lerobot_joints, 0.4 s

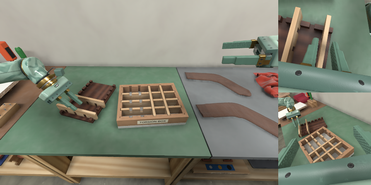R joints 72 50 -36 91 -79 74 -65, 581 -184 854, 28 93 -24, 96 -29 -1, 110. L joints 114 73 -120 91 -68 83 -116, 459 350 622, -6 -64 -76, -100 8 1, 26. Torso joints 273. Base. Head 11 43. Camera 175 16 1014, 72 14 -68, 19 -98 0
{"right_j1.pos": 71.8, "right_j2.pos": 49.7, "right_j3.pos": -36.0, "right_j4.pos": 90.9, "right_j5.pos": -78.9, "right_j6.pos": 74.1, "right_j7.pos": -64.9, "right_grip.pos": 100, "left_j1.pos": 113.8, "left_j2.pos": 73.5, "left_j3.pos": -119.9, "left_j4.pos": 91.4, "left_j5.pos": -67.8, "left_j6.pos": 82.9, "left_j7.pos": -115.8, "left_grip.pos": 23, "t1.pos": 273.1, "forward.pos": 0.0, "left.pos": 0.0, "turn_left.pos": 0.0, "pan.pos": 11.1, "tilt.pos": 42.7}

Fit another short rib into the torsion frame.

{"right_j1.pos": 71.8, "right_j2.pos": 49.7, "right_j3.pos": -36.0, "right_j4.pos": 90.9, "right_j5.pos": -78.9, "right_j6.pos": 74.1, "right_j7.pos": -64.9, "right_grip.pos": 100, "left_j1.pos": 111.4, "left_j2.pos": 73.1, "left_j3.pos": -120.0, "left_j4.pos": 90.7, "left_j5.pos": -67.0, "left_j6.pos": 80.4, "left_j7.pos": -116.9, "left_grip.pos": 23, "t1.pos": 273.1, "forward.pos": 0.2, "left.pos": -0.1, "turn_left.pos": 0.0, "pan.pos": 11.1, "tilt.pos": 42.7}
